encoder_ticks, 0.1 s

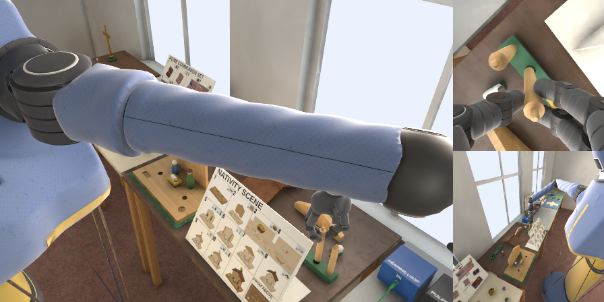R joints 92 74 -121 107 -61 -8 -1, 581 -575 164, 1 1 -100, -53 85 0, 6, tips 0 -14 176, 15 14 178, -15 14 178. Torso joints 918. Base. Camera -199 -813 1048, 63 49 -60, 61 -79 -1
3094,2893,670,3268,1354,1956,2036,6,0,-14,176,15,14,178,-15,14,178,918,0,0,2048

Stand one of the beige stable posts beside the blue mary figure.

3106,2899,679,3279,1333,1959,2043,0,0,-3,171,15,5,174,-15,5,175,918,0,0,2048
